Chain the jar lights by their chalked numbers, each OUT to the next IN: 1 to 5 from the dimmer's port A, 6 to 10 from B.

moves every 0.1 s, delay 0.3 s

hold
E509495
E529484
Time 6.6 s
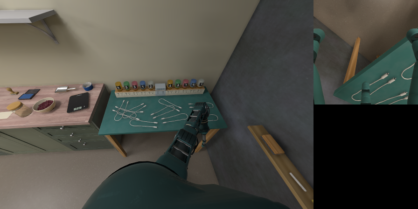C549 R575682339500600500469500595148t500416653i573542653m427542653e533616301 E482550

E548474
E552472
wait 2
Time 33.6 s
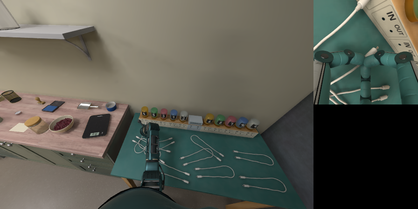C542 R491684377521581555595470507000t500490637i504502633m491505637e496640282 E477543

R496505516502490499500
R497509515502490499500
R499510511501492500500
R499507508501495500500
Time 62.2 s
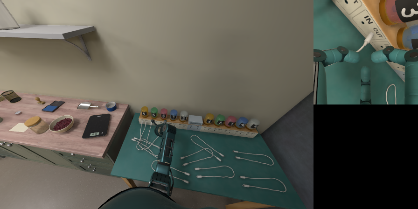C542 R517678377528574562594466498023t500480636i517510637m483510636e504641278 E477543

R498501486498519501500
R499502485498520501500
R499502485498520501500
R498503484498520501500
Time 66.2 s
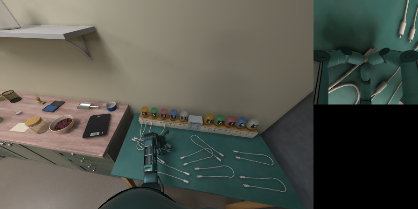C542 R522695341554581478505470405009t500487636i510506636m487507636e495644271 E477543

Rt500504498i495497497m504498497
Rt500504498
hold
Rt500504497m504498497
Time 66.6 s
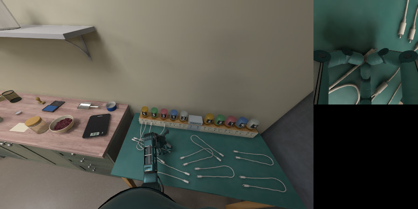C542 R522695341554581478505471405007t500487636i510506636m490506636e495644271 E477543

R501501500i499499500
R501496500t500505497i499500501m505497497
R501489500
R500484500500500500500t500506495i498499500m506496495
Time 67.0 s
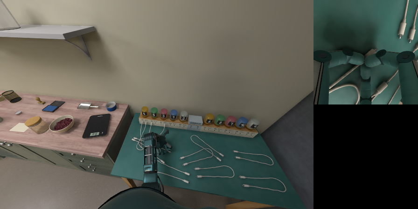C542 R522695341554581478505471405004t500488637i506504633m490506636e495644271 E477543

R500480500t500506496i495497497m507496495
R500476500
R500480500t500507496i494497496m508495494
R500490500t500507495i494496496m509495493
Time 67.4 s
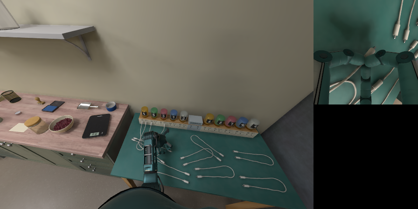C542 R522689341554581478505471405002t500489636i505503634m490506636e495644271 E477543

hold
Rt500508494i492496495m511494492
hold
Rt500510493i491495493m512493490
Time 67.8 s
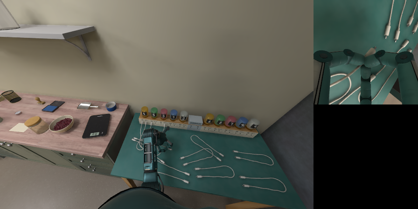C542 R522684340554581478505471405002t500489636i505503634m490506636e495644271 E477543

hold
Rt500511492i490494492m513492489
hold
Rt500512492i489493491m515492488
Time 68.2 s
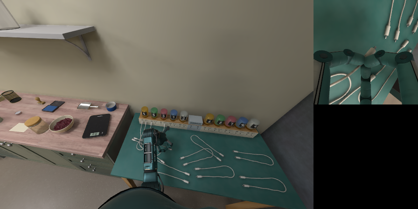C542 R522684341554581478505471405001t500490636i505503634m490506636e495644272 E477543

hold
Rt500513490i487493489m516491486
Rt500514489i487492488m517490485
Ri486492488m517490484
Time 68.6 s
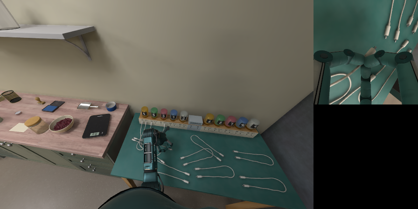C542 R522684341554581478505471405001t500490637i504503634m490506637e495644272 E477543

Rt500515488i485492487m518490483
Rm519489483
Rt500516488i484491486m519489482
Rt500516487i484491485m520489481
Rt500517486i483490484m520488480
hold
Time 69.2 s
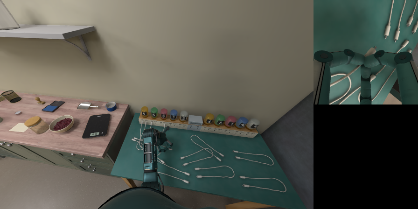C542 R522684341554581478505471405001t500490637i504502634m490505637e495644272 E477543

hold
hold
R501499502500497500500
R502498505500494500500
R504497507500491500500
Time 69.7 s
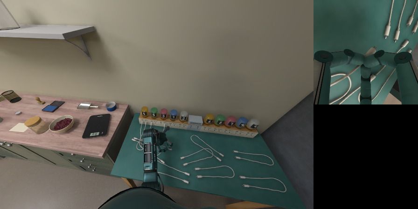C542 R522684341554581478505471405001t500490637i504502634m490506637e495644272 E477543

R505496510500488500500
R506495512500484500500
R507495513500482500500
R507495513499481499500
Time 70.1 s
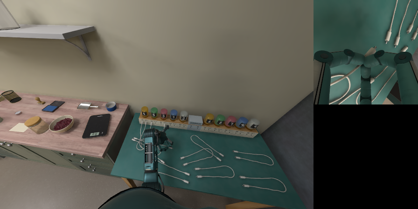C542 R524683344557581485517470406001t500490637i504502634m490506637e496644271 E477543

R507495514500481499500
R507495514500481499500
R507495514500481500500
R507495514500481500500
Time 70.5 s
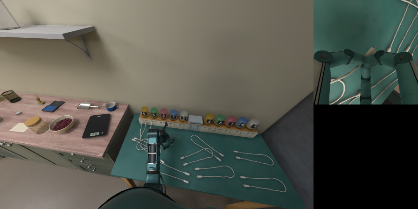C542 R527681350560580500541470414001t500490637i504502634m490505637e497644270 E477543

R507496513501481499500t500518486i482490483m522488479
R506497513501481499500t500517486i483490484m520488480
R506497513501481499500
R507496513501481499500m521488480
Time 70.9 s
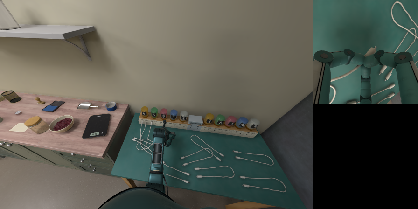C542 R530679357558579519565469430001t500490637i504502634m491505637e500644270 E477543

R506497512501481499500
R506498512501481499500
R506499512502481499500
R507499512502481499500
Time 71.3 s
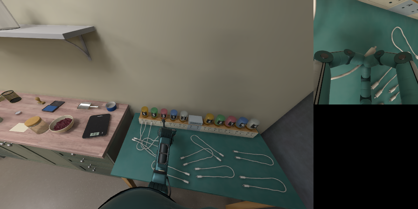C542 R532677362552578533579469447001t500490637i504502634m491505637e502644271 E477543

R506500512502482499500
R506501512502482499500
R506502512502481498500
R506503512502481498500
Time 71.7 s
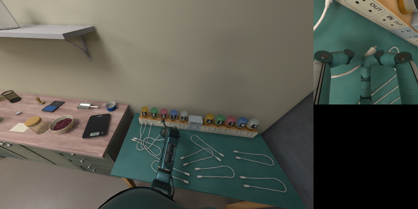C542 R534677367543577548590469469001t500490637i504502634m491505637e506643273 E477543

R506506513502481499500
R506509514503481499500
R505512513503482498500
R504513512502484498500
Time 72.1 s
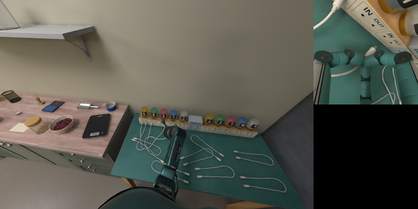C542 R536679373530574560594468494001t500490637i504502634m491505637e511641277 E477543

R503513511502487499500
R502512508502490499500
R501509505501493499500
R500505503
